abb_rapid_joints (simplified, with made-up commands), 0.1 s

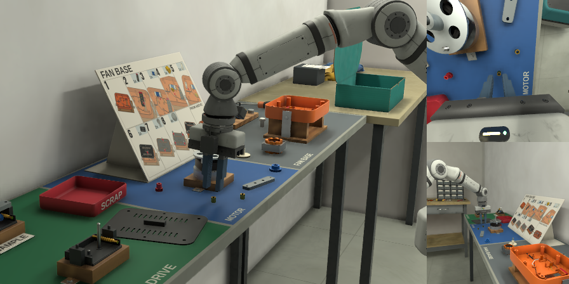R joints -53 45 69 -2 62 -51, 473 533 43, 5 2 -100, -97 -25 -5, 20. Torso joints 362. Camera -414 1533 498, 64 -72 -26, -74 -67 2
MoveAbsJ [-52.7,45.4,69.3,-1.6,62.4,-51.0], v10, fine, tool0;
g_MoveTo 19.8;
Set_torso [362.1];

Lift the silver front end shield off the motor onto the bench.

MoveAbsJ [-53.7,41.9,72.7,-5.7,58.3,-55.1], v200, fine, tool0;
